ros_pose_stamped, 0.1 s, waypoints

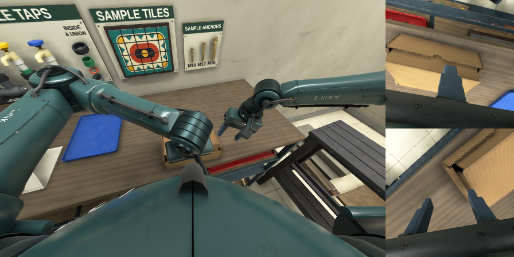R 409 -141 915, 10 24 -97, 13 96 25, 61. L 306 16 938, 29 7 -95, -25 97 0, 0. Base. Head 0 50. Camera 106 0 1314, 64 0 -77, 0 -100 0
right_pose: {position: {x: 0.4091, y: -0.1407, z: 0.9149}, orientation: {x: 0.071, y: 0.989, z: 0.124, w: 0.043}}
right_gripper: {position: 0.0608}
left_pose: {position: {x: 0.3061, y: 0.0163, z: 0.9385}, orientation: {x: -0.125, y: 0.981, z: 0.017, w: 0.149}}
left_gripper: {position: 0.0000}
base: {forward: 0.0000, left: 0.0000, turn_left: 0.000}
head: {pan: 0.000, tilt: 0.871}

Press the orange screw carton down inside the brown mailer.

right_pose: {position: {x: 0.3949, y: -0.1524, z: 0.8921}, orientation: {x: 0.024, y: 0.977, z: 0.205, w: 0.050}}
left_pose: {position: {x: 0.3162, y: -0.0225, z: 0.9168}, orientation: {x: -0.125, y: 0.979, z: 0.017, w: 0.161}}
base: {forward: -0.0001, left: -0.0003, turn_left: 0.000}
head: {pan: 0.004, tilt: 0.869}
